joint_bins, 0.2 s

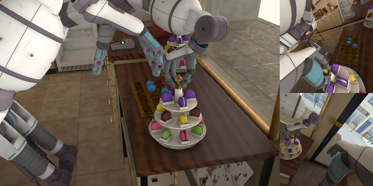R joints 56 80 23 114 87 -107 20, 502 -548 1302, -1 0 -100, 100 1 -1, 119, tips 21 -14 152, 30 130 154, 6 130 155. L joints 141 -21 -124 43 148 -115 -161, 682 -243 1105, -1 0 -100, 81 -58 0, 17, tips 21 -39 152, 34 -76 154, 9 -76 154. Torso joints 427. Base. Camera 532 -1166 1563, 0 88 -47, 100 -2 -4

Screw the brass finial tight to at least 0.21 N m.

128 128 128 128 128 128 128 255 128 128 128 128 128 128 128 128 128 133 127 129 137 111 128 98 5 128 130 129 128 128 128 129 127 129 128 128 128 128
